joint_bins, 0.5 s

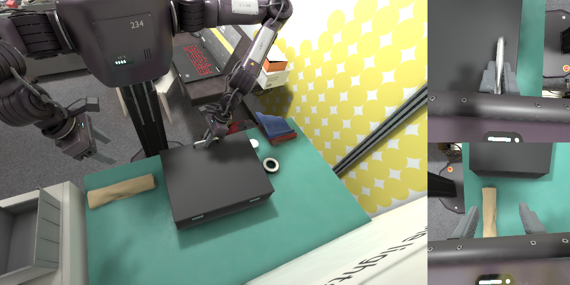R joints 123 63 -105 127 -71 29 70, 390 -152 367, 0 37 -93, 100 -1 0, 62. L joints 91 76 -121 129 -40 -2 34, 340 164 154, 8 -49 -87, -98 14 -17, 10. Torso joints 808. Base. Camera 776 -58 848, -50 30 -82, 44 90 6

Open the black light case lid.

128 128 128 128 128 128 128 144 133 130 133 132 121 130 133 0 128 128 128 128
